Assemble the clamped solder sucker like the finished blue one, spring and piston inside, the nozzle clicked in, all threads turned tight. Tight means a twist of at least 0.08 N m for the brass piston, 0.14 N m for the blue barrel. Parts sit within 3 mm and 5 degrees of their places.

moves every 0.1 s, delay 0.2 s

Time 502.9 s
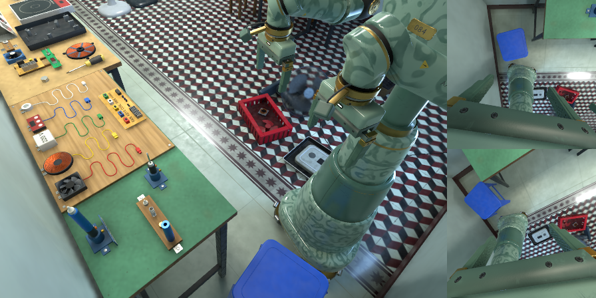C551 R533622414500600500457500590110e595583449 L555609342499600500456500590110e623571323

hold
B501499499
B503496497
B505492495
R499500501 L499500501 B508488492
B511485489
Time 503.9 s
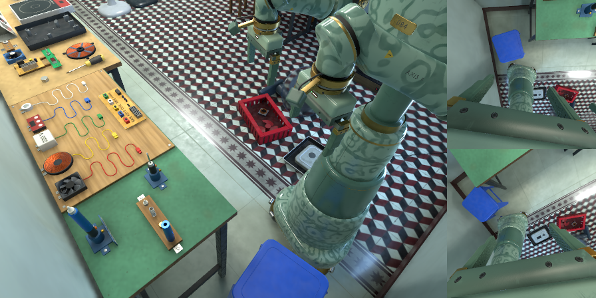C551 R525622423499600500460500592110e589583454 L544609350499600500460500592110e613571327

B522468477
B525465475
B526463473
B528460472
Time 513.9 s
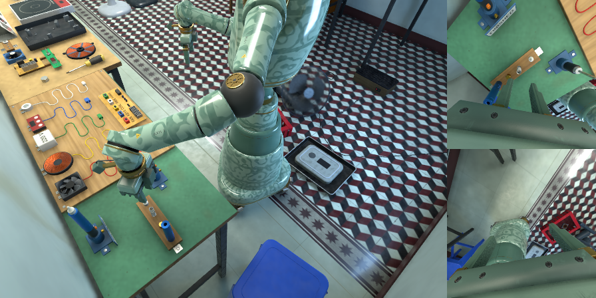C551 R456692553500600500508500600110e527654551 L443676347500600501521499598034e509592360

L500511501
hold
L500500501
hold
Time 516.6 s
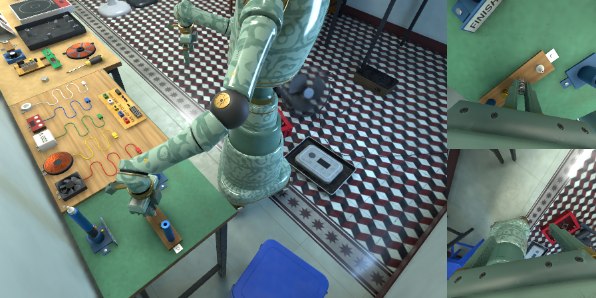C551 R456692553500600500508500600110e527654551 L442698347499600499522501598013e503610368

L501476500
L501462501
L500452505501503500500
L499448512501506500500
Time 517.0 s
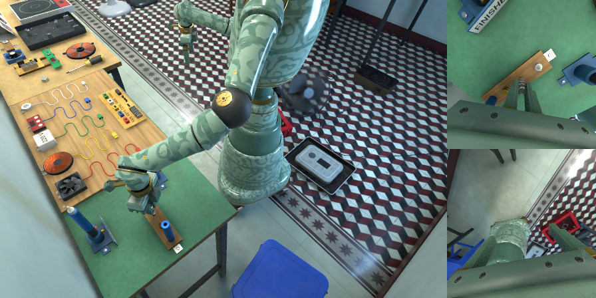C551 R456692553500600500508500600110e527654551 L442693347499600499521501598013e505606366

L498450522501508499500
L497455531500508499500
L495464540500508500500
L494473548501509500500
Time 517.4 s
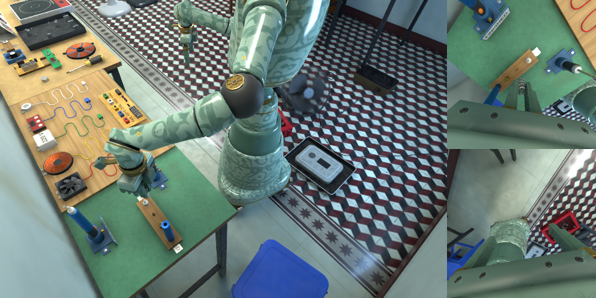C551 R456692553500600500508500600110e527654551 L442672352499600499529501596013e510592360

L494483551501508500500
L494491552501506500500
L495498543
L497504527
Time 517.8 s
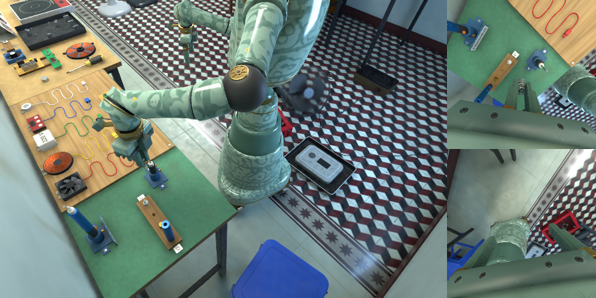C551 R456692553500600500508500600110e527654551 L440661370499600499540501592013e510588359

L499506513
L500504505500501500500
hold
hold
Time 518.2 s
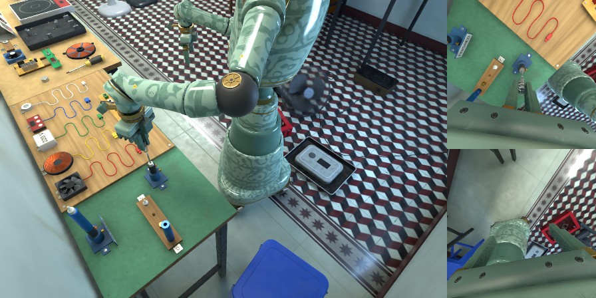C551 R456692553500600500508500600110e527654551 L438661383499600500542501591013e506593361

hold
hold
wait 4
L500504499
L500509499
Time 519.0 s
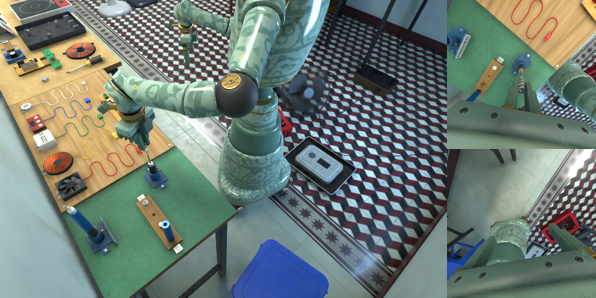C551 R456692553500600500508500600110e527654551 L438662384499600500543501590013e506594361

L500513500
L500517500
L500525500
L501530500
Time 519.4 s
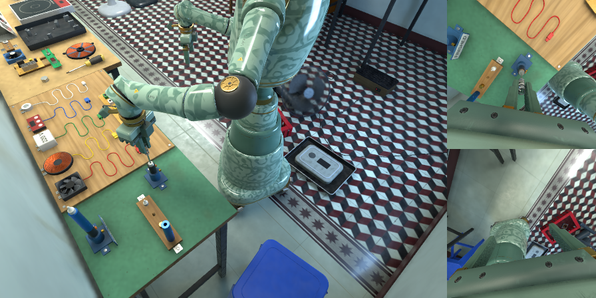C551 R456692553500600500508500600110e527654551 L438666383499600500543501590013e506596362

L501525501500500500500
L500516500
L500507500
hold
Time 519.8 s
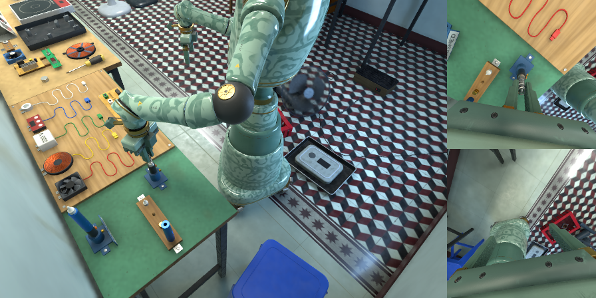C551 R456692553500600500508500600110e527654551 L438677383499600500543500590013e505601364

hold
hold
L501500500500500500521
hold
L500500500
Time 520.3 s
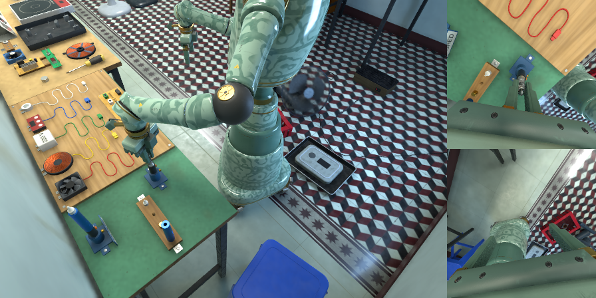C551 R456692553500600500508500600110e527654551 L438678383499600500543500590013e505602364

hold
L500495500
L500488500
L500477499
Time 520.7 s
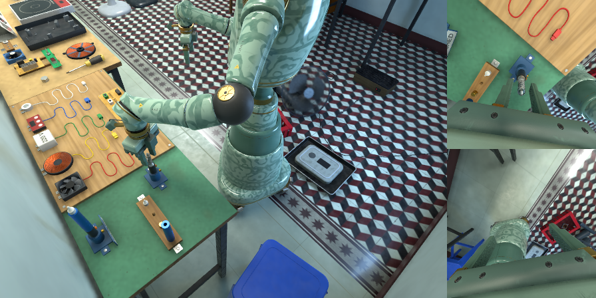C551 R456692553500600500508500600110e527654551 L438678383499600500543500590034e505602364

L501464497
L504461486500502500500
L509471469500505500500
L513484455501507499500
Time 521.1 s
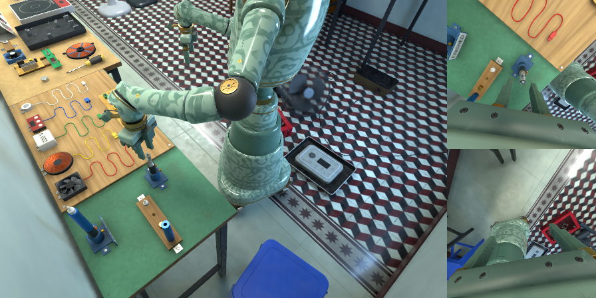C551 R456692553500600500508500600110e527654551 L438667382499600500543501590034e506597362

L514495449501507499500
L514503448500507500500
L515510448499508500500
L514519452500508500500
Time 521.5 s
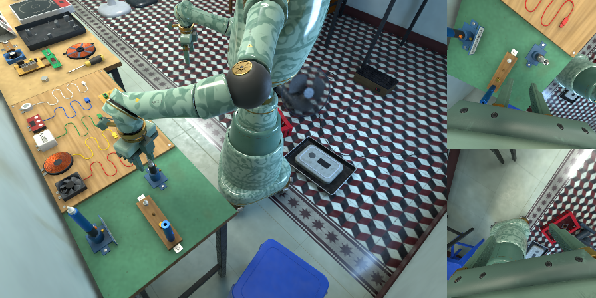C551 R456692553500600500508500600110e527654551 L443661363500600501551500586034e512585359

L512528457500508500500
L510538464499507500500
L508545474499507500500
L505549484499506501500
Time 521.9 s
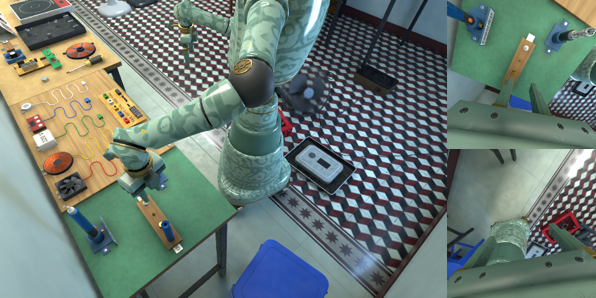C551 R456692553500600500508500600110e527654551 L449670344500600501561500579034e513584358

L503549492
L502542497
L500530500
L499516501500500500500
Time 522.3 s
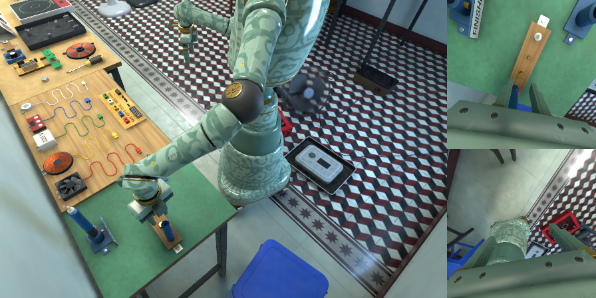C551 R456692553500600500508500600110e527654551 L451691337499600500566500575034e510599362

hold
L500501501
hold
hold
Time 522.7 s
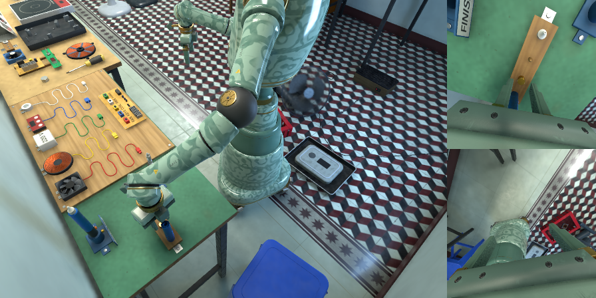C551 R456692553500600500508500600110e527654551 L451697337499600500566500575034e507606365

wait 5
L500506500
L500512500
L500515500
L500513500499500500500
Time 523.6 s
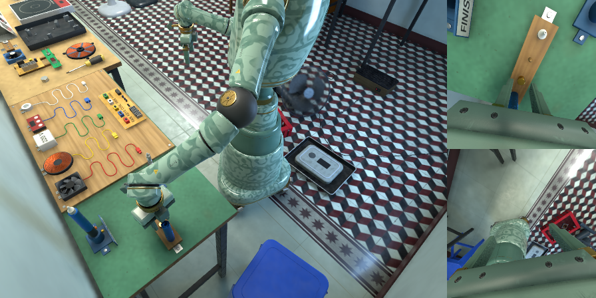C551 R456692553500600500508500600110e527654551 L451698337499600500566500575034e507606365

L500507501
hold
hold
L501500500500500500466
